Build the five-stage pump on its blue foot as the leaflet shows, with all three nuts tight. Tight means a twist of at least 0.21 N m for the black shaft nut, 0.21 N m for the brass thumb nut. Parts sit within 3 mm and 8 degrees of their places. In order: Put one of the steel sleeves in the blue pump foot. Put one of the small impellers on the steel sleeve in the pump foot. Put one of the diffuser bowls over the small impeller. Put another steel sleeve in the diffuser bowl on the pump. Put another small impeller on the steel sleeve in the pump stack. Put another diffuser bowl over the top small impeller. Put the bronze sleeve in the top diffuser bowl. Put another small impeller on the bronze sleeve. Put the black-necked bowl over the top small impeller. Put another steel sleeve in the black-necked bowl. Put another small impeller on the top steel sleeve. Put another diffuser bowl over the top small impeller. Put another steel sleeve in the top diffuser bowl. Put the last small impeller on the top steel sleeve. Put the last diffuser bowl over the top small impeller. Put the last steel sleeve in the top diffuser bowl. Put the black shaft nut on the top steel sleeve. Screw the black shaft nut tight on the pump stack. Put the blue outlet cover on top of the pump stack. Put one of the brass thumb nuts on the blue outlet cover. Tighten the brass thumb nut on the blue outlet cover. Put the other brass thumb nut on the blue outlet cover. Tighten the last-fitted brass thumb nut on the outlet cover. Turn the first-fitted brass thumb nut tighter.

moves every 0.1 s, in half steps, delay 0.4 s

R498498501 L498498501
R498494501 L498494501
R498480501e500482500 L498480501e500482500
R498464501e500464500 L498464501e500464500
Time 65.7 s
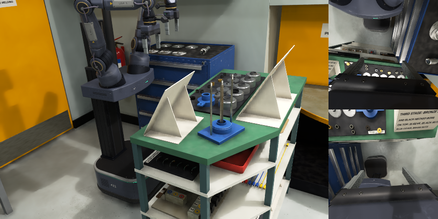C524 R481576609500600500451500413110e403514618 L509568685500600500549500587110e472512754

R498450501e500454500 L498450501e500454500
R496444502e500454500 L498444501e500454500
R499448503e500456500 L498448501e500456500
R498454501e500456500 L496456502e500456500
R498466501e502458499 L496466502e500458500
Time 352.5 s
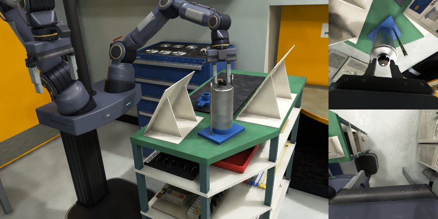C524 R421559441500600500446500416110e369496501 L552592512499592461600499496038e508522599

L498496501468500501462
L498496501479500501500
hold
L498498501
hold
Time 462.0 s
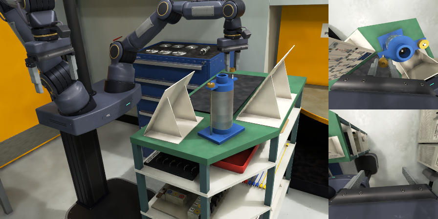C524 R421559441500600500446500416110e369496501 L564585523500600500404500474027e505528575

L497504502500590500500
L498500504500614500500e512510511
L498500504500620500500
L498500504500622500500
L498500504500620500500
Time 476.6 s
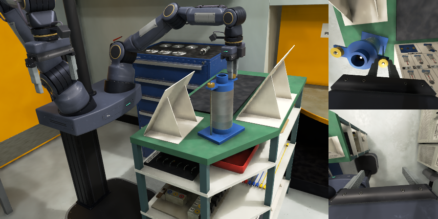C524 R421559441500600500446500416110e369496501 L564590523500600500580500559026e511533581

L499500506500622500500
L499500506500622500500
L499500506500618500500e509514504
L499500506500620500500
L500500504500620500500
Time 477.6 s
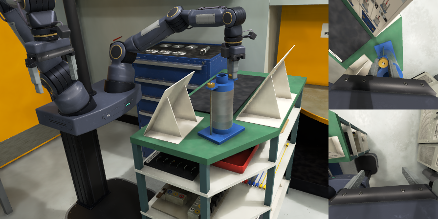C524 R421559441500600500446500416110e369496501 L564590523500600500496500400026e515537584

hold
hold
L499498503500496500510
L499498503500486500509
L499498503500448500500
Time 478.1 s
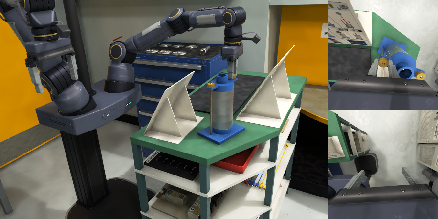C524 R421559441500600500446500416110e369496501 L564590523500600500445500417026e516539585

L499498503500408500500
L499500503500386500500
L497498502500380500500
L497498502500380500500
L498498501499380498500e495496496
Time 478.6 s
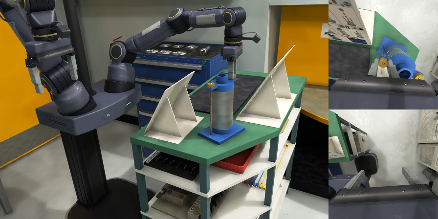C524 R421559441500600500446500416110e369496501 L564590523500600500466500406034e515538584

L499498503500382500500
L498498504500380500500
L497498502500380500500
L497500502500380500500
L498498501500380500500
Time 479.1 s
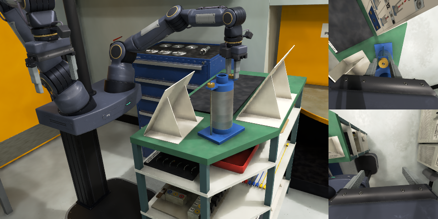C524 R421559441500600500446500416110e369496501 L564590523500600500573500431035e514536584

L499498503500380500500e497498492
L499498503500380500500
L499498503500382500500
L498498501500382500500
L497498502500380500500
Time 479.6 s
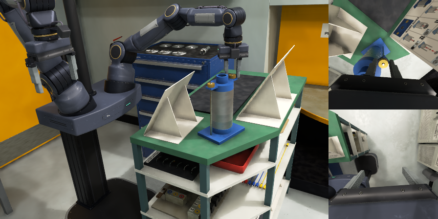C524 R421559441500600500446500416110e369496501 L564590523500600500598500520035e512534582

L498498504500382500500
L498498501499384498500e497498495
L498500501499380498500
L498500501500382500500
L499498503500380500500
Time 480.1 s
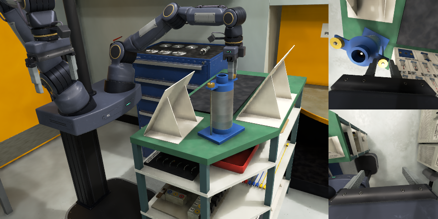C524 R421559441500600500446500416110e369496501 L564590524500600501530499595035e510532580

L498498501500382500500
L497498502499380498500
L498498504499380498500
L499498503500380500500
L499498503498382501500e499500494
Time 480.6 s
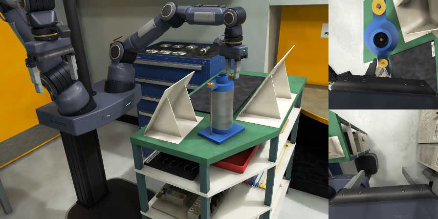C524 R421559441500600500446500416110e369496501 L564590523500600501425499566035e508531578

L498500501500382500500
L499498503499390498465
L498498501499426498500
L498498504500472500500
L499500503500538500500
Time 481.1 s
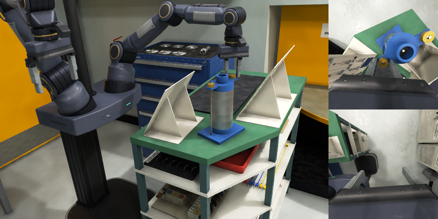C524 R421559441500600500446500416110e369496501 L564590523499600500403499475035e506529576

L499500503500590500500
L499500503500616500500
L499500503500618500500
L499500503500620500500
L499500503500618500500e514512510
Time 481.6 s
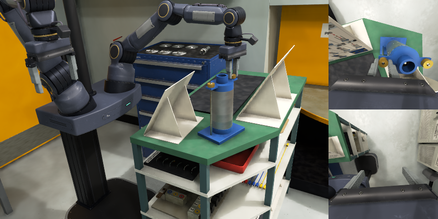C524 R421559441500600500446500416110e369496501 L564590523500600500411500454026e506528576

L498500504500620500500
L497500502500620500500
L497500502500620500500
L497500502500618500500
L498500504500622500500
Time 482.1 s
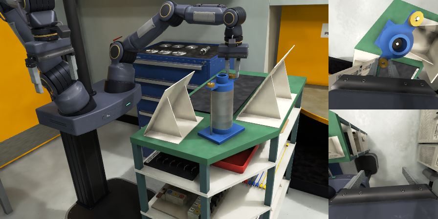C524 R421559441500600500446500416110e369496501 L564590523500600500417500555026e508530578

L498500504500620500500
L498500504500620500500
L498500504500620500500e511514507
L498500504501620502500
L498500504501620502500
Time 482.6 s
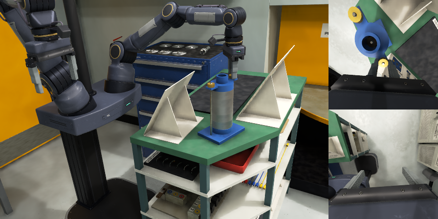C524 R421559441500600500446500416110e369496501 L564590523500600500519500598026e510532580

L498500504500618500500
L499500506500620500500
L499500506500620500500
L499500506500622500500
L499500506500618500500e511512507
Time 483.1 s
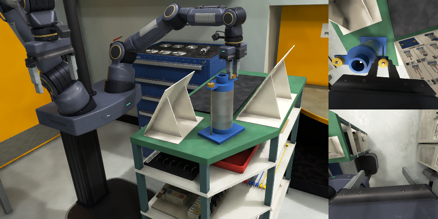C524 R421559441500600500446500416110e369496501 L564590523500600500591500540026e512534582

L499500506500620500500
L499500506500620500500
L500500504500620500500
L500500504500618500500
L500500504500620500500
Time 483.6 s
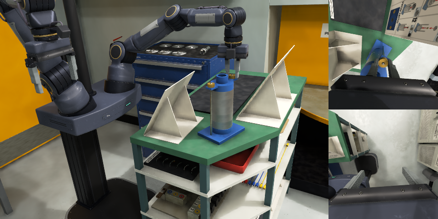C524 R421559441500600500446500416110e369496501 L564590523500600500579500439026e514536584

L500500504500618500500e507514503
L500500504500610500500
L499500503500574500500
L499500503500528500500
hold
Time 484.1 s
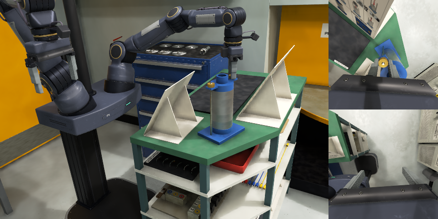C524 R421559441500600500446500416110e369496501 L564590523500600500485500401026e515538584

hold
L499500503500496500510
L499500503500486500509
L499500503500450500500
L499498503500410500500
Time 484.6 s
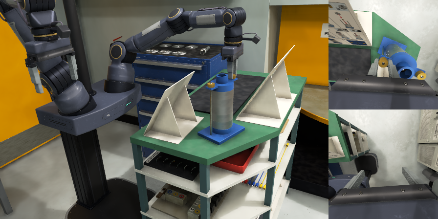C524 R421559441500600500446500416110e369496501 L564590523500600500444500417026e516539585

L498496501499388498500e496496498
L498496501499386498500
L497498502500384500500
L497498502500386500500
L498500501500386500500
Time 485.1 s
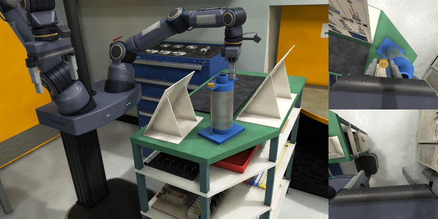C524 R421559441500600500446500416110e369496501 L564590523500600500495500400035e515538584

L499498503500386500500
L499498503500384500500
L499498503500386500500e498498497
L498498501500386500500
L498500504500384500500
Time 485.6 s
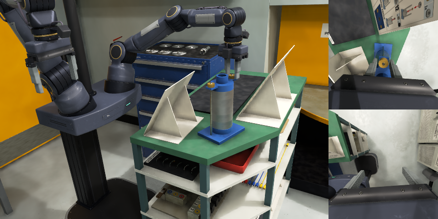C524 R421559441500600500446500416110e369496501 L564590523500600500578500437035e513535583

L497500502500382500500
L497498502500386500500
L498498501500384500500
L499498503500384500500
L499498503500384500500e497500495
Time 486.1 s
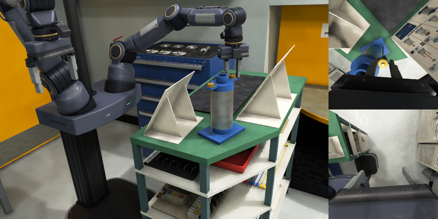C524 R421559441500600500446500416110e369496501 L564590523500600501590500544035e512533582

L499498503499386498500
L498500501499382498500
L497498502500384500500
L497498502500386500500
L499498503500386500500
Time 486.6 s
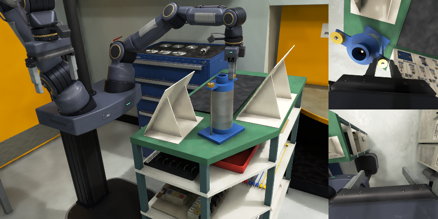C524 R421559441500600500446500416110e369496501 L564590523500600500519500598035e510532580

L499498503500386500500
L499498503500384500500
L498500501499384498500e495498496
L498498501499384498500
L498498504500384500500
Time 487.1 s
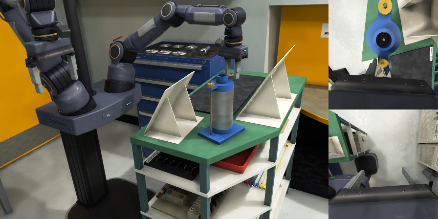C524 R421559441500600500446500416110e369496501 L564590523500600500425499566035e508530578

L499498503500392500465
L498500501500426500500
L498498501499476498500
L498498504499540498500
L499498503500592500500
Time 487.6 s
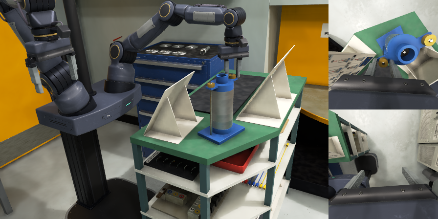C524 R421559441500600500446500416110e369496501 L564590523499600500405500469035e506529576

L498498504500616500500
L498498504500624500500
L498498504500620500500e514512510
L498498504500610500500
L498498504500598500500
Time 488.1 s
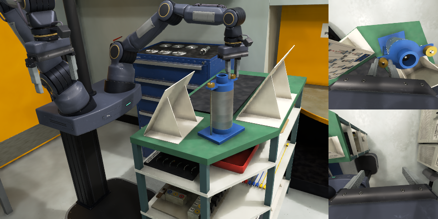C524 R421559441500600500446500416110e369496501 L564590523500600500401500488026e507529577

L498498504500586500500
L498498504500580500500
L498498504500572500500
L498498504500564500500
L498498504500558500500
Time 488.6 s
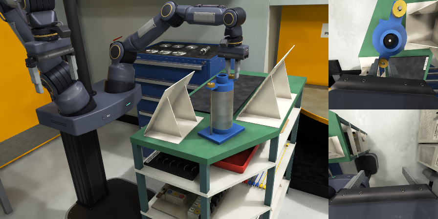C524 R421559441500600500446500416110e369496501 L564590523500600500441500581026e509531579

L498498504500556500500
L498498504500556500500
L498498504500556500500
L498498504500556500500
L498498504500556500500
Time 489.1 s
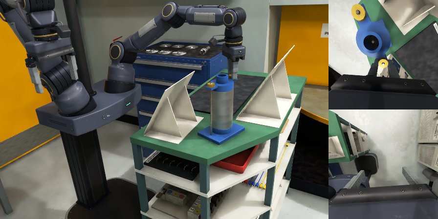C524 R421559441500600500446500416110e369496501 L564590523500600500495500600026e510531580

L498498504500556500500
L498498504500556500500e509510504
L498498504500556500500
L498498504500556500500
L498498504500554500500
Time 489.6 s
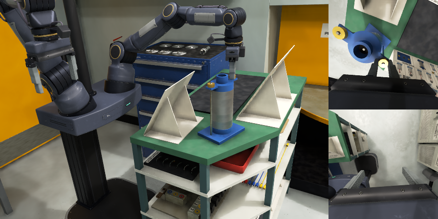C524 R421559441500600500446500416110e369496501 L564590523500600500539500592026e510532581

L498498504502554499500
L498498504502556499500
L498498504500556500500
L498498504500556500500
L498498504500556500500
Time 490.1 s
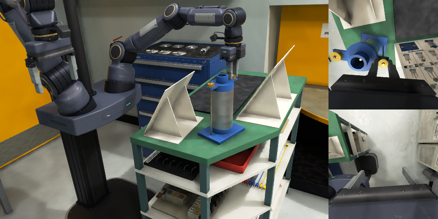C524 R421559441500600500446500416110e369496501 L564590523500600500578500562026e512533582

L498498504500554500500
L498498504502536499500
L499498503502516499500
hold
L499498503500502500500
